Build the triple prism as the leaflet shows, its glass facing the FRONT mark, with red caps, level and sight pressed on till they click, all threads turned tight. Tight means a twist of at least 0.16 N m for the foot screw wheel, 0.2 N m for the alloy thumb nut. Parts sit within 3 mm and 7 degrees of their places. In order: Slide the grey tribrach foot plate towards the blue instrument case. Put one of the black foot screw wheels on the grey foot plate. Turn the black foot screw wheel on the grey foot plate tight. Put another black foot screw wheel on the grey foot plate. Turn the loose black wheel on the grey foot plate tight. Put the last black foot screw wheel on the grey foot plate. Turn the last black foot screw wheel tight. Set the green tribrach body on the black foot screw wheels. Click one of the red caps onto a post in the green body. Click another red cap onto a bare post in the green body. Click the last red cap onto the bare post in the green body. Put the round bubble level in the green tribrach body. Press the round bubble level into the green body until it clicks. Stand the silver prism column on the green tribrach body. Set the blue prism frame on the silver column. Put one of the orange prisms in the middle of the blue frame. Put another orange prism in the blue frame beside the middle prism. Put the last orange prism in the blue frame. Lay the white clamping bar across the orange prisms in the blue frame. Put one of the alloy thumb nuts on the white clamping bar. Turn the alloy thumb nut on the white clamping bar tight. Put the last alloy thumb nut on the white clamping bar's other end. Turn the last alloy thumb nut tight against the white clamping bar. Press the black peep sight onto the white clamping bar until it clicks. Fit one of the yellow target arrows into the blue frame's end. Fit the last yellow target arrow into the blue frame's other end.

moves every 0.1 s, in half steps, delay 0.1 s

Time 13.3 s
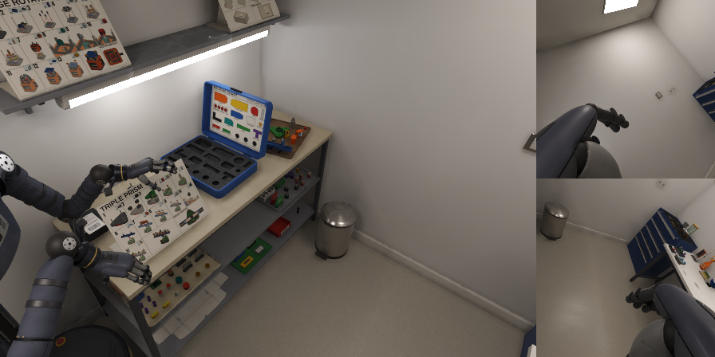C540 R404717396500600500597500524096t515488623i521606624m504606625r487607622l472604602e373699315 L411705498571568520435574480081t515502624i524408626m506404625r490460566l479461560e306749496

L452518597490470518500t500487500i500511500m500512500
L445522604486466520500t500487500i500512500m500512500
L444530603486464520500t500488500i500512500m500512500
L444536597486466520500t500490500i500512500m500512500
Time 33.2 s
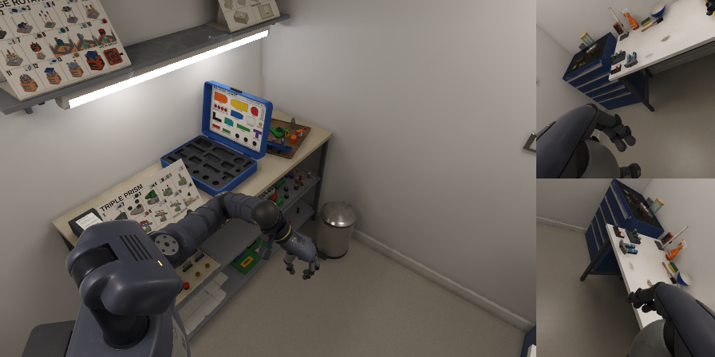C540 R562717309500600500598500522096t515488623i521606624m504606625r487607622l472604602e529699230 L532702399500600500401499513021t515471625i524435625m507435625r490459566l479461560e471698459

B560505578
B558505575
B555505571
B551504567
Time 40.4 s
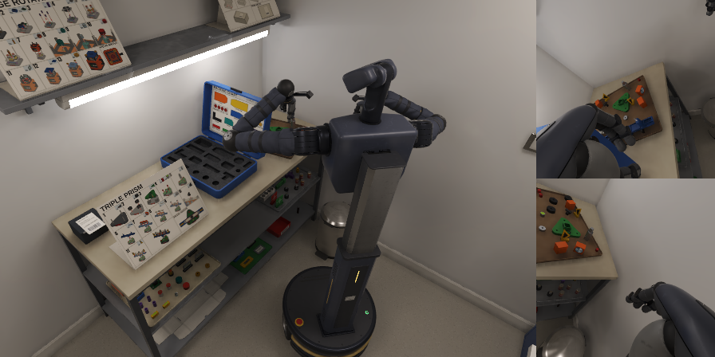C540 R618717640500600500479500598096t515488623i521606624m504606625r487607622l472604602e697699606 L528701609500600500486499401021t515471625i524435625m507435625r490459566l479461560e468698549

B543504578
B541504575
B540504571
B538504567
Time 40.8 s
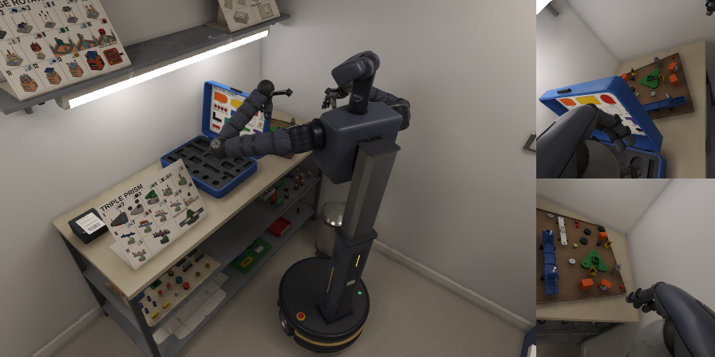C540 R582717658500600500457500590096t515488623i521606624m504606625r487607622l472604602e667699644 L501702607500600499510499400021t515471625i524435625m507435625r490459566l479461560e458698535

B535503562
B532503556
L502500499 B530503551
R503498497 B527502545
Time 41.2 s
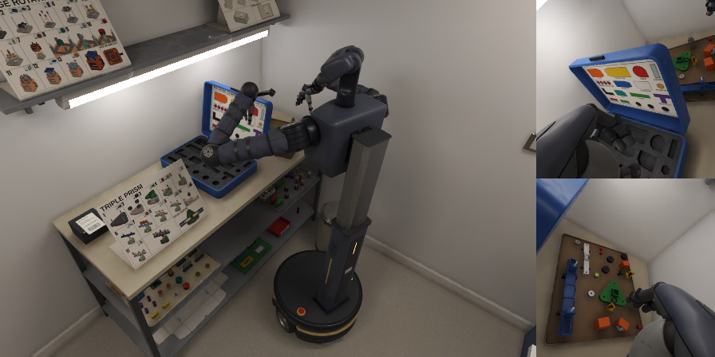C540 R554717665500600500442500582096t515488623i521606624m504606625r487607622l472604602e644699663 L483702602500600499526499403021t515471625i524435625m507435625r490459566l479461560e453698525

B523502537
B520502532
B516502527
R504498499 L504498499 B513501520
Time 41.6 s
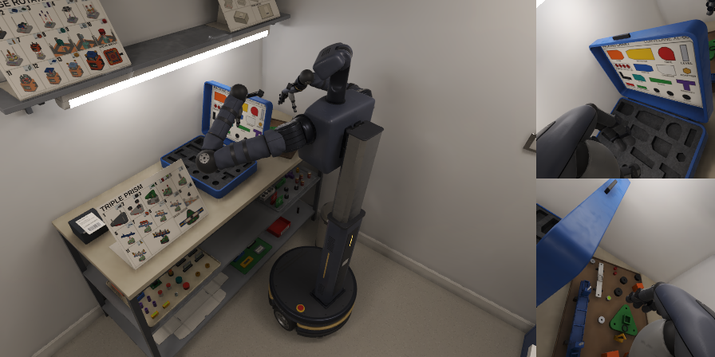C540 R532717668500600500432500573096t515488623i521606624m504606625r487607622l472604602e617699680 L470702596500600500538499408021t515471625i524435625m507435625r490459566l479461560e449698514

B509501514
R504500501 L502498501 B505501509
R504500501
L504498499
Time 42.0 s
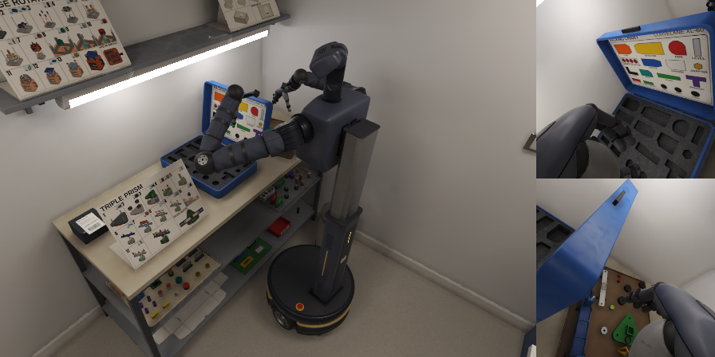C540 R527717669500600500430500572096t515488623i521606624m504606625r487607622l472604602e613699683 L467702595500600500541499409021t515471625i524435625m507435625r490459566l479461560e449699513

hold
hold
hold
hold
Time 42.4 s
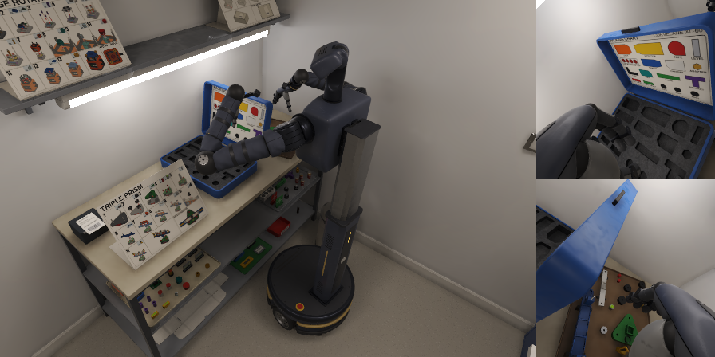C540 R528717668500600500430500572096t515488623i521606624m504606625r487607622l472604602e613699683 L467701595500600500541500409021t515471625i524435625m507435625r490459566l479461560e449698513

hold
hold
B500500500
E491500
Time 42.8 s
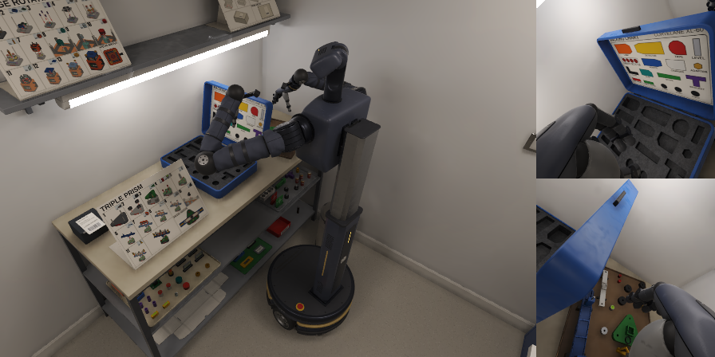C540 R527717668500600500430500571096t515488623i521606624m504606625r487607622l472604602e612699683 L467701595500600500541500409021t515471625i524435625m507435625r490459566l479461560e449698512

E467502
E434505
E401508
E377509
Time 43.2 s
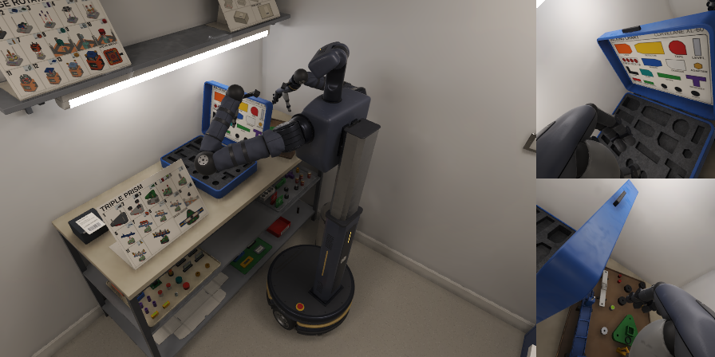C540 R527717668500600500430500571096t515488623i521606624m504606625r487607622l472604602e612699683 L467702595500600500541500409021t515471625i524435625m507435625r490459566l479461560e449698512

E365510
E368510
E386508
E418506
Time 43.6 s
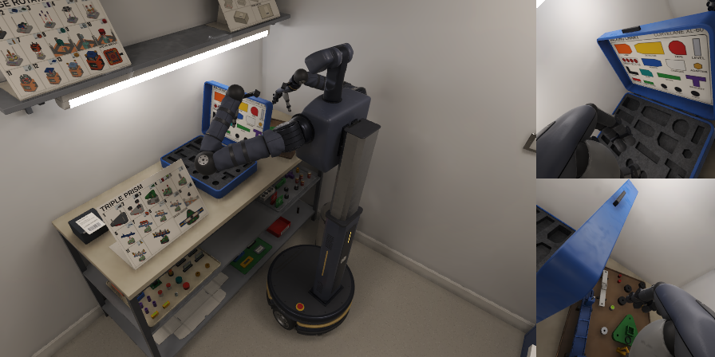C540 R527717668500600500430500571096t515488623i521606624m504606625r487607622l472604602e612699683 L467702595500600500541500409021t515471625i524435625m507435625r490459566l479461560e449698512

hold
hold
hold
hold
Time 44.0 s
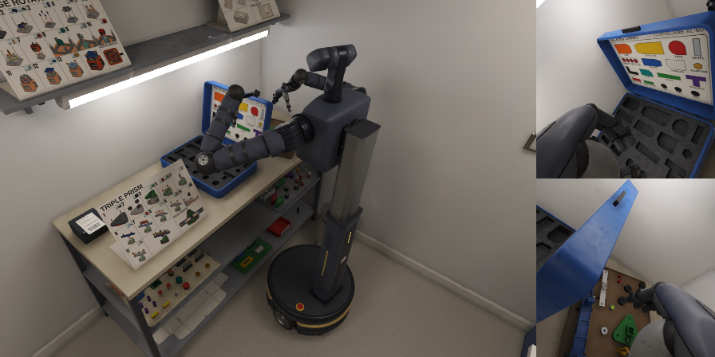C540 R527717668500600500430500571096t515488623i521606624m504606625r487607622l472604602e613699683 L467702595500600500541500409021t515471625i524435625m507435625r490459566l479461560e449698512

hold
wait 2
R506504518500498500500t500506501i500494501m500493500r500493500l500495503
R512510540500496500500t500512501i500488501m500488500r500488500l500491505
R516516556500494500500t500512501i500487501m500488500r500488500l500491504
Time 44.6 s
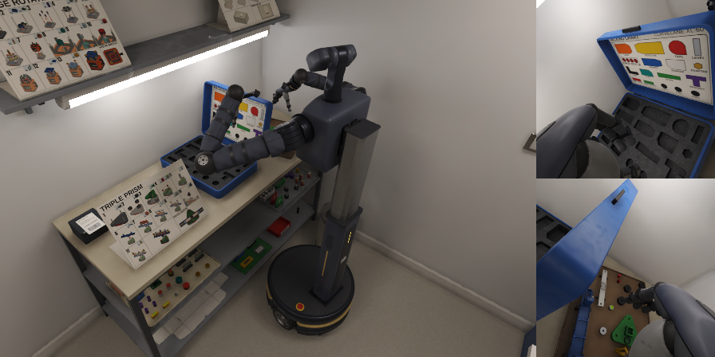C540 R528718672500600500429500570091t515494624i521599626m504600625r488600622l472600605e616699682 L467702595500600500541500409021t515471625i524435625m507435625r490459566l479461560e449698512

R519518564500494500500t500513500i500488500m500488500r500488500l501490504
R519518569500494500500t500512500i500489500m500488500r500488500l501492503
R519520569500494500500t500508500i500496500m500493500r500493500l500491502
R517520568499494502500t500512500i500495500r500494500
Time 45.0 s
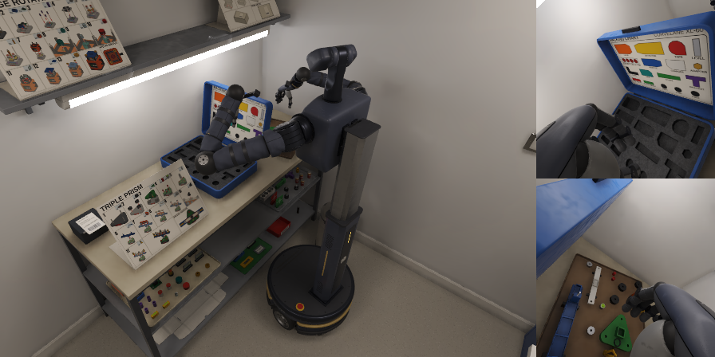C540 R532722686501600500426501567062t515508624i521585626m504586625r488586622l473588609e627697681 L467701595500600500541500409021t515471625i524435625m507435625r490459566l479461560e449698512

R518518566501494503500t500502500m500497500l500497500
R517516559502494501500t500509500i500494500m500496500r500497500l500499500
R515514547t501523496i500487499m500491499r500498500
R507508525500498500500t500503500i500498500m500499500l500499500
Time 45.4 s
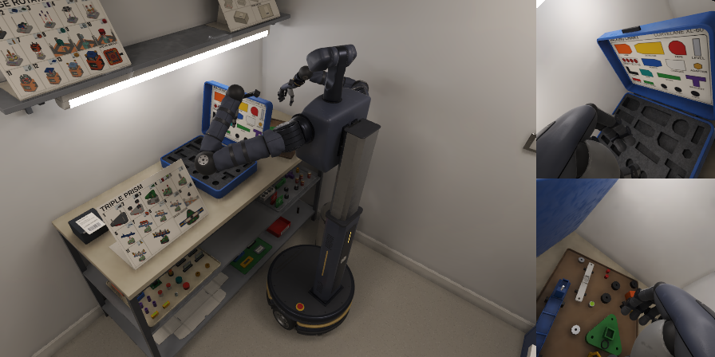C540 R535725698500600500423500564051t515515624i521581626m504583625r488583622l472585609e632696680 L467701595500600500541500409021t515471625i524435625m507435625r490459566l479461560e449698512

R501502507t500492500i500503500m500501500
Rm500502500
Ri500503500
hold
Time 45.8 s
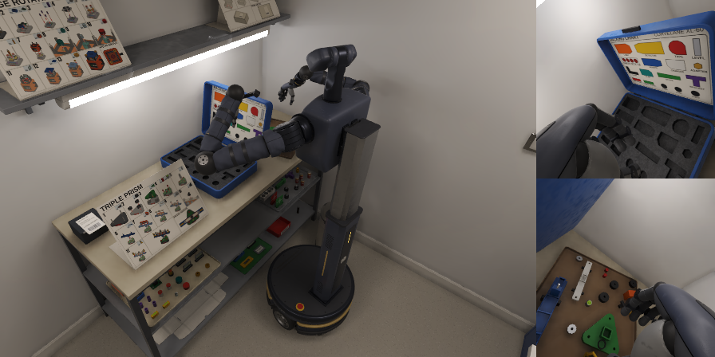C540 R536726700500600500423500564053t515514624i521581625m504581625r488582622l472584609e634696679 L467702595500600500541500409021t515471625i524435625m507435625r490459566l479461560e449698512

hold
B500500505
B500500519
B500500535
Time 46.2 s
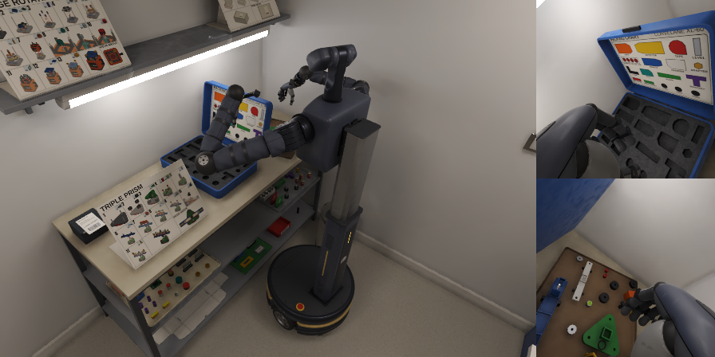C540 R533726699500600500422500562054t515512624i521581625m504581625r488582622l472584609e631696680 L466701593500600499543499410021t515471625i524435625m507435625r490459566l479461560e450698510

B500500542
R495498496 L496500494 B500500535
L499500497 B500500518
R504500505
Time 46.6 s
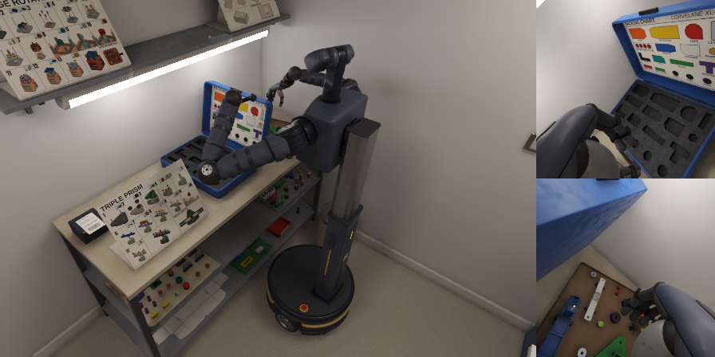C540 R518726693500600500416500554054t515512624i521581625m504581625r488582622l472584609e618696685 L462702580500600500552500414021t515471625i524435625m507435625r490459566l479461560e454698497

hold
hold
hold
hold
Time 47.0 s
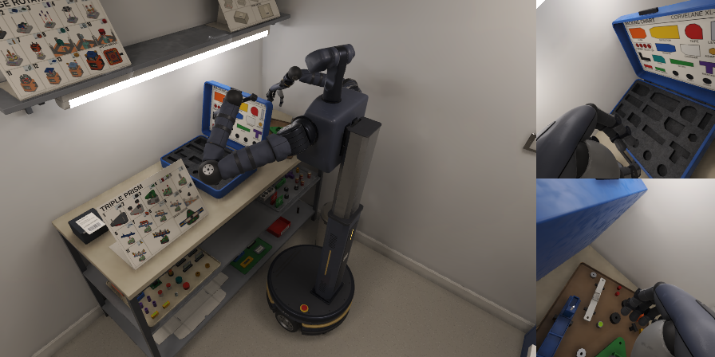C540 R520726694500600500416500554054t515512624i521581625m504581625r488582622l472584609e619696685 L463701582500600499551499414021t515471625i524435625m507435625r490459566l479461560e454698497

hold
Rt500498501i500503501m500501501r500499500
Rt500491501i501511501m500507501r500488497l501495500
Rt500483500i502515500m501516501r501468481l503475495
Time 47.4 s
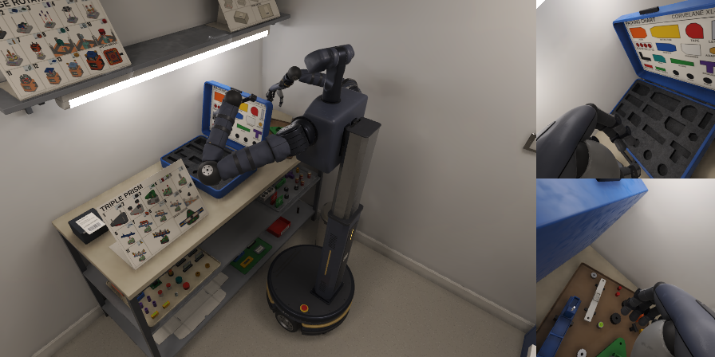C540 R519726694500600500416500554060t515509625i521585626m504583626r488579621l473583609e619696685 L463701582500600500551500414021t515471625i524435625m507435625r490459566l479461560e454698497

Rt500480498i502520498m502521500r502460456l506458476
Rt500484498i502514498m502518499r502473452l506462457
Ri501508498r501491466l503481457
Rr501499489l501496476
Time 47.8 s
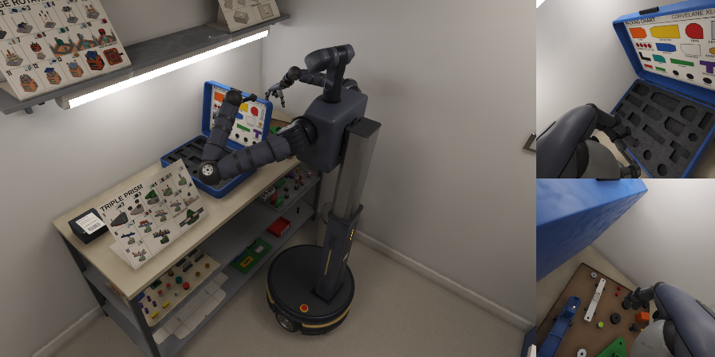C540 R519726694500600500416500554096t515488623i524605625m506605625r490540571l479538570e619696685 L463702581500600500551500414021t515471625i524435625m507435625r490459566l479461560e454698497

Rr500500498
R501502503t500507501i500498500m500496500r500500497l500501497
R494512510500504500500t500511501i500491500m500488500
R487526520500508500500t500513501m500488500
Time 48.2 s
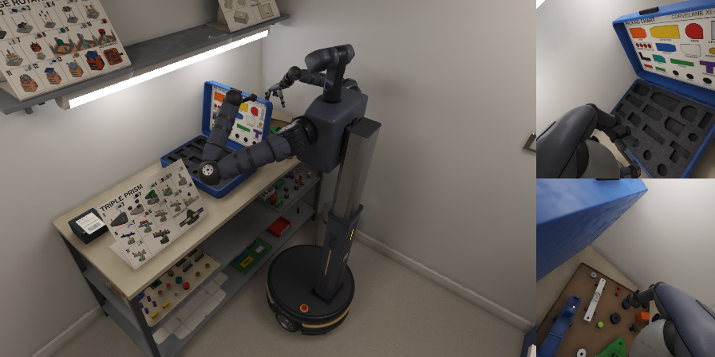C540 R519727695500600500417500555091t515494624i523598627m506601625r490540567l478539560e618696685 L463701581500600500551500414021t515471625i524435625m507435625r490459566l479461560e454698497

R476548539500514500500t500513500m500488500
R468568558500520500500t500512500i501493499m500488500
R462582568500524500500t500506500i500490500m500488500
R460588572502526501500t500507500i500490500m500495500
